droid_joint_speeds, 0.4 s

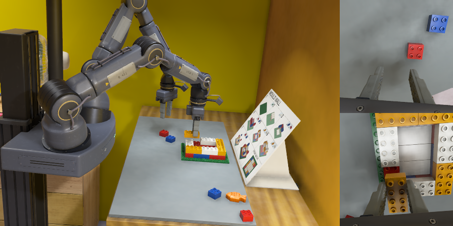R joints -43 78 -4 51 -12 66 43, 491 200 91, 0 -1 -100, 9 -100 1, 31. L joints 11 22 -19 119 -21 32 -39, 349 366 100, 0 0 -100, -47 -88 0, 41. Torso joints 549. Base. Camera 475 -1299 666, -6 95 -32, 99 9 7

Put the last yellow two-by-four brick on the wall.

[-0.02, 0.09, -0.01, -0.13, 0.01, 0.05, 0.05, 0.84, 0.00, 0.00, 0.00, 0.00, 0.00, 0.00, 0.00, 0.63, 0.000, 0.000, 0.000, 0.000]
